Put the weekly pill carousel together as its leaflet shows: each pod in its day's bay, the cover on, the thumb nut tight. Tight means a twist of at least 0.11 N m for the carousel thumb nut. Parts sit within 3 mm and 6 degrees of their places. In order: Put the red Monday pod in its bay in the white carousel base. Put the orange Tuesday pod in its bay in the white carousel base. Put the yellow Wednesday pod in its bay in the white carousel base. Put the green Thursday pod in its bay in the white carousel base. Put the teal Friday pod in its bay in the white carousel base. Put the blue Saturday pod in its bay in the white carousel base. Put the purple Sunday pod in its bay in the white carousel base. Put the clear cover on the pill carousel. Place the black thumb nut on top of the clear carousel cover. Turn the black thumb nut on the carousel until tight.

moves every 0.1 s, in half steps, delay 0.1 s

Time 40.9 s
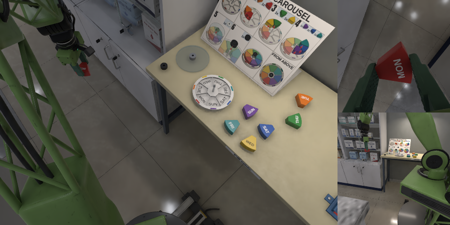C564 R416674382500600500489500401047e440524309

R500472500e497464508
R500484500e497476507
hold
hold
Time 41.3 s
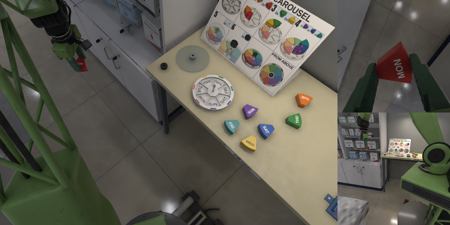C564 R416669382500600500489500401047e440519310

R500498500
hold
hold
B500500499
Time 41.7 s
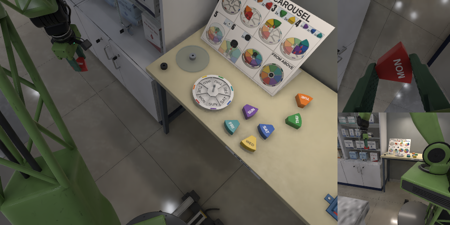C564 R416669382500600500489500401047e440519310

B499503494
B497507484
B494513473
B491518462
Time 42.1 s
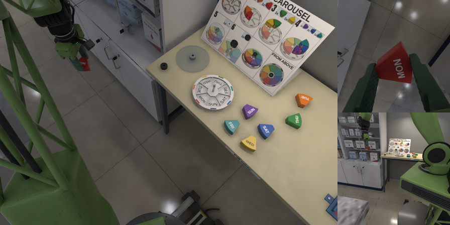C564 R421669383500600500484500401047e442519309

B489522452
B486526444
B483529436
B480532430
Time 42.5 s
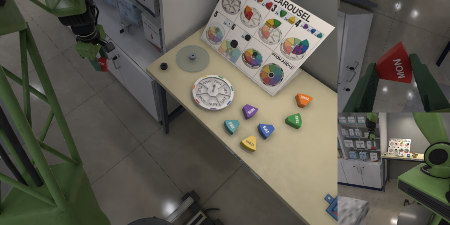C564 R439669381500600500471500404047e449519306

B476533425
B473533422
B471532419
R500500500500502498500 B469531419
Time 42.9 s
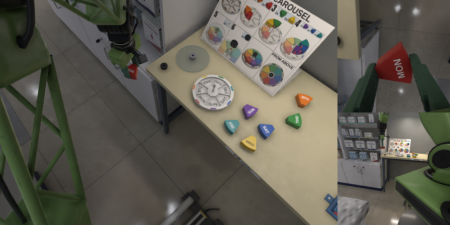C564 R472669369500600500448500415047e464519293

B467528420
B467525424
B468522428
B470518433
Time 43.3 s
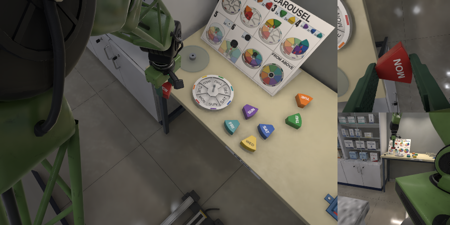C564 R501669347500600500429500430047e475519275

B472515440
B476511449
B480508458
B485506468
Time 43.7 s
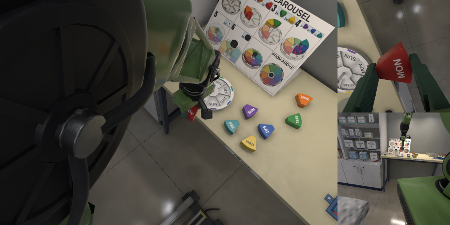C564 R520669327501600500419500442047e483518260

B490504478
B495501489
hold
hold
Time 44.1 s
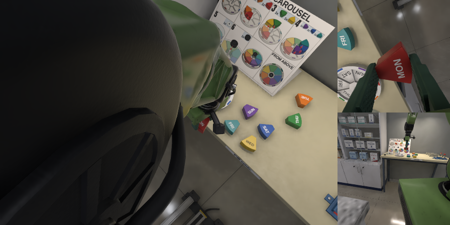C564 R525669321501600500416500445047e485518256

hold
hold
R505502519
R510506541
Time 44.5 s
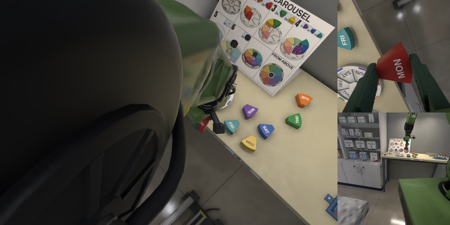C564 R525669322501600500417501445047e485519256

R516512570
R520514592500498500500
R522516608
R520520610502498500500
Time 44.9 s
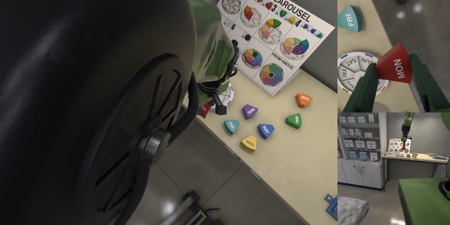C564 R529671341500600499417500444047e488528268

R516530605
R512538591502498500500
R507540562
R503534532
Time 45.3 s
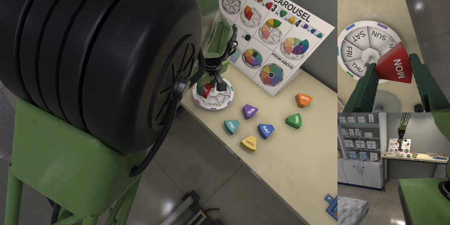C564 R531679359500600499418500443047e491540282

R502518512
hold
R500500500
hold
